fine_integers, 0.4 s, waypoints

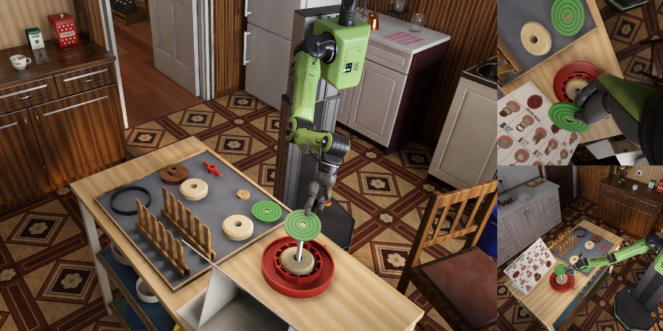R 631 -503 203, 60 -73 -34, -25 23 -94, 0, tips 15 40 124, 24 55 124, 5 55 125, -10 43 55. Base. Camera 1413 -1120 1093, -71 37 -59, 44 90 3
63095,-50302,20285,-8272,21578,-15403,41,1481,3994,12400,2412,5539,12412,540,5532,12506,-1048,4345,5549,0,0,0

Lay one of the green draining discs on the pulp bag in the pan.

63199,-50273,12974,-8212,22146,-15020,0,1665,6666,11115,2201,4608,12022,511,4454,12023,-1046,4348,5542,2,0,3
